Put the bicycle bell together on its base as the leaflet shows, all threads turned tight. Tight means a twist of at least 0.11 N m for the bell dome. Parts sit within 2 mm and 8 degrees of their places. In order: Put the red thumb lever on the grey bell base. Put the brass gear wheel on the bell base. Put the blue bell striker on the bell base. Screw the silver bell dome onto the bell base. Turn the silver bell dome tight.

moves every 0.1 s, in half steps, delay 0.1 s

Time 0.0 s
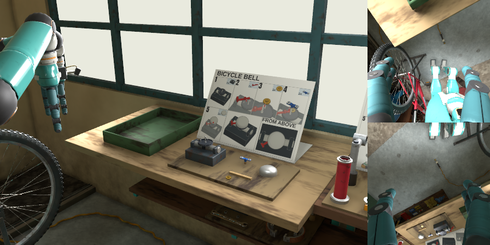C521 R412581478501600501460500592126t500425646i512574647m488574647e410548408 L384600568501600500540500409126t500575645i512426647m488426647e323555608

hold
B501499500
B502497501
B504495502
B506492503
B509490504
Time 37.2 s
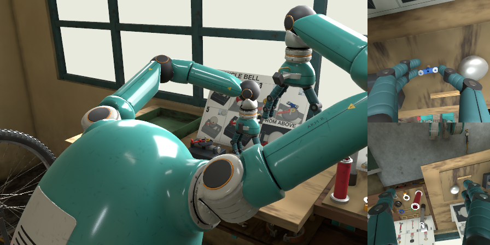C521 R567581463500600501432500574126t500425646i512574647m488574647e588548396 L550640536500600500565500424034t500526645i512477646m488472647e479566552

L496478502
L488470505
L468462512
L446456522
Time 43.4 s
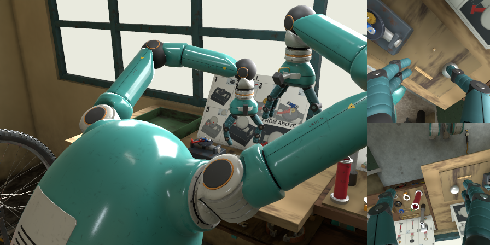C521 R567581463500600501432500574126t500425646i512574647m488574647e588548396 L547623528499600500599501510068t500543646i512458647m488458647e474553548

L579534447501418499500
L563530459501432499500
L546524472501450499500
L523514486500474497500
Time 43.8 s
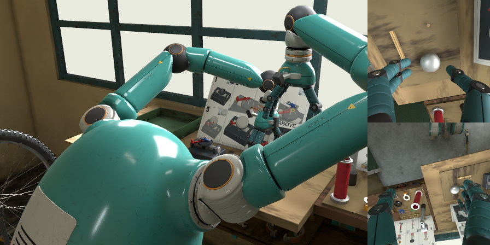C521 R567581463500600501432500574126t500425646i512574647m488574647e588548396 L563630518499600500578501562068t500543646i512458647m488458647e492555536

L507504495500492497500
hold
L500500500500500500500
hold
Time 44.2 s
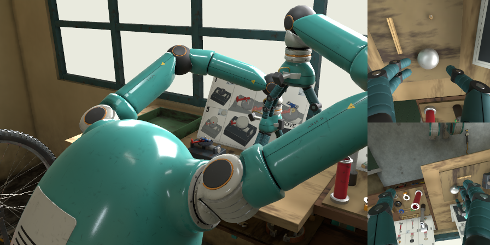C521 R567581463500600501432500574126t500425646i512574647m488574647e588548396 L565631517500600500574500568068t500543646i512458647m488458647e495556534

L500504500
L499516501500490500500
L499532501500480500500
L500542500500478500500
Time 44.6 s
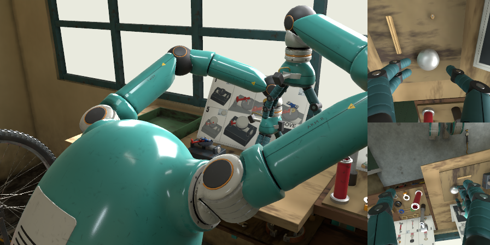C521 R567581463500600501432500574126t500425646i512574647m488574647e588548396 L565633517500600500570500572068t500543646i512458647m488458647e495556534

L500544500500480500500
L499538501500486500500
L499528499
L499516499
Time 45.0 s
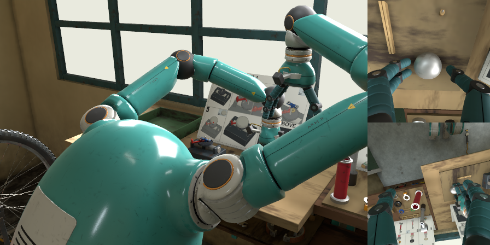C521 R567581463500600501432500574126t500425646i512574647m488574647e588548396 L565642517500600500560500580068t500543646i512458647m488458647e497559534

hold
hold
Lt500496500i500504500m500504500
Lt500495500i500505500m500505500
Lt500495500m500505500
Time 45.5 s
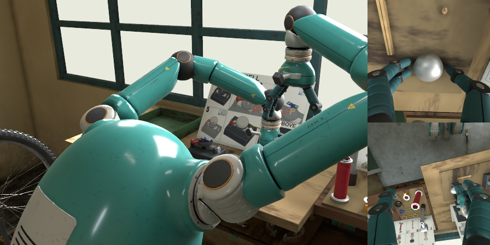C521 R567581463500600501432500574126t500425646i512574647m488574647e588548396 L565643517500600500560500580066t500542646i512458647m488459647e497560534

Lt500495500i500505500m500505500
Lt500495500i500505500m500505500
Lt500495500i500505500m500505500
Lt500495500i500505500m500505500
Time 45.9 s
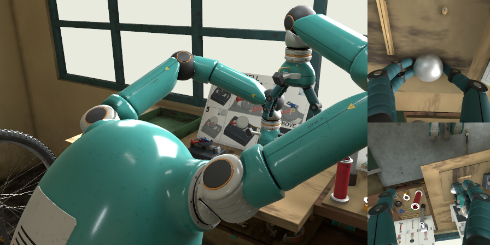C521 R567581463500600501432500574126t500425646i512574647m488574647e588548396 L565643517500600500560500580056t500536646i512461647m488465647e497560534

Lt500500499i500505500m500501500
Lt500501500i500505500m500500499
Li500505500
Li500505500
